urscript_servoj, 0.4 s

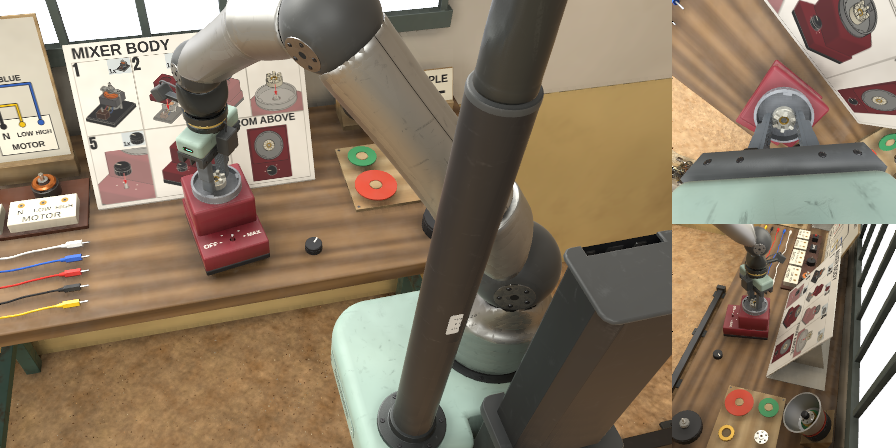R joints -68 35 -34 103 24 49 151, 418 344 133, 0 0 -100, 78 -63 0, 32. Torso joints 520. Camera -381 353 884, 64 -18 -74, -24 -97 3
servoj([-1.1841, 0.6060, -0.5870, 1.8050, 0.4272, 0.8575, 2.6421])
rq_move(180)
set_torso([0.520])

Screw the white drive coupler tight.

servoj([-1.2163, 0.6197, -0.6322, 1.8041, 0.4626, 0.8684, 2.8154])
rq_move(189)
